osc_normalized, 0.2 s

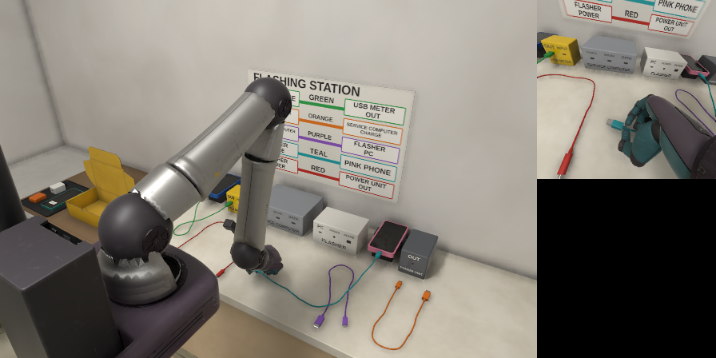R 453 54 956, 10 44 -89, 97 -25 -2, 0, tips 17 36 106, 18 58 108, 7 43 75, -10 40 66, -21 39 59. Base. Camera -258 -480 1723, 73 50 -47, 56 -83 -2

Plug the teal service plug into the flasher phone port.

[0.044, -0.019, -0.076, 0.008, 0.011, 0.002, 1.00, 0.000, 0.000, 0.000, 0.000, 0.000, 0.000, 0.000, 0.000, 0.000, 0.000, 0.000, 0.000, 0.000, 0.000, 0.000, 0.000, 0.000, 0.000]
